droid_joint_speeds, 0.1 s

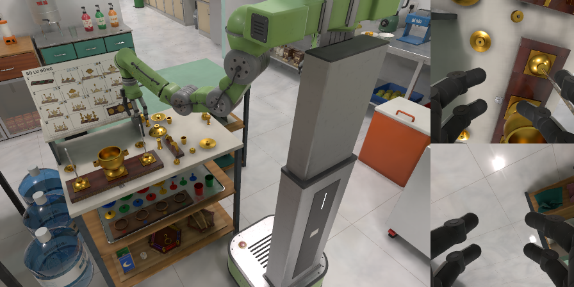R joints 44 -22 69 80 122 151 11, 390 -464 233, 22 -10 -97, 42 91 0, 45, tips 18 -31 147, 18 31 147, -18 30 147, -18 -31 147. L joints 28 29 33 56 110 158 94, 555 455 227, 1 3 -100, -98 -20 -1, 67, tips 19 59 147, 18 -24 147, -18 -24 147, -18 24 147. Torso joints 778. Base. Camera -589 724 901, 68 -41 -61, -53 -85 -3

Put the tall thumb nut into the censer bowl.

[0.00, 0.00, 0.00, 0.00, 0.00, 0.00, 0.00, 0.64, 0.000, 0.000, 0.000, 0.000, 0.000, 0.000, 0.000, 0.000, 0.000, 0.000, 0.000, 0.000, -0.43, -0.31, 0.17, 0.12, -0.25, 0.22, 0.16, 0.69, 0.000, -0.150, -0.010, 0.000, 0.147, -0.050, 0.000, 0.147, -0.050, 0.000, -0.147, -0.050, 0.000, 0.000, 0.000, 0.00]
